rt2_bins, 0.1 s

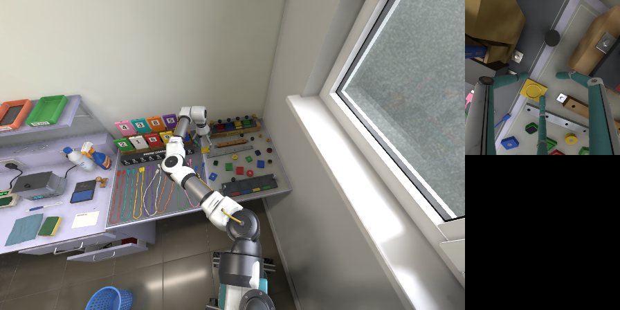R 342 -790 20, 0 -1 -100, -96 -29 0, 64, tips 0 -39 199, 33 21 200, -32 18 199. Base. Head -84 56. Camera 83 -81 997, 6 -55 -83, -99 -11 0

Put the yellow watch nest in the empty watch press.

0 128 128 129 128 128 128 158 128 128 128 128 128 128 128 128 128 128 128 128 128 128
